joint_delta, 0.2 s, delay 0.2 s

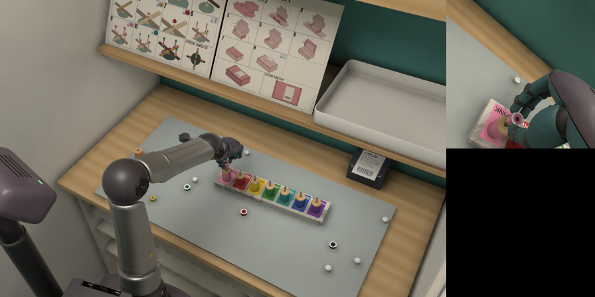R joints -13 14 -25 106 20 22 -16, 569 -56 115, 6 2 -100, 99 -15 5, 13, tips 15 32 124, 24 59 125, 6 60 125, -10 43 56, -22 41 51. Torso joints 589. Base. Camera -416 -421 1277, 65 24 -72, 31 -95 -4

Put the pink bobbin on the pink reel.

R528516529520536461464488t501512496i499495498m499493496r499500500l500500500 B500500500
